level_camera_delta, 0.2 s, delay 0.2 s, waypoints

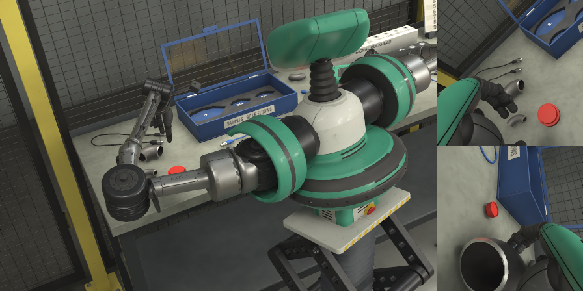R 319 941 1729, -10 83 54, -99 -13 2, 81, tips 14 -3 124, 24 94 125, 6 93 125, -10 41 64, -21 39 57. L -240 780 1282, -1 100 0, 30 0 -95, 38, tips 15 -21 124, 24 -73 125, 6 -74 125, -10 -40 66, -21 -39 60. Base. Camera 977, -6 55 84, 99 11 0

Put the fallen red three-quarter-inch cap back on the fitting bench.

R500450480500500500495t501503501i500499500m500499500r500500502l500500503 L499499500500501500502t500501500i500499500m500499500r500500500l500500500 B500500500
